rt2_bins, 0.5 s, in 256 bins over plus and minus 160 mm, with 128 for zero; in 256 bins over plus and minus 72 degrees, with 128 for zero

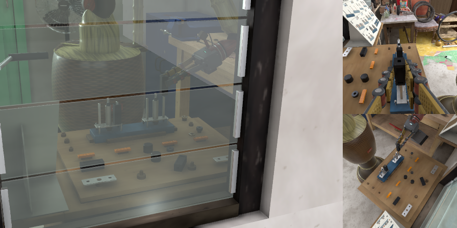R 485 88 189, -7 -91 -42, -100 8 0, 20. Base. Camera 1772 -566 596, -83 43 -34, 45 89 2

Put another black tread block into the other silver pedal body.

0 128 129 120 128 128 128 254 128 128 128
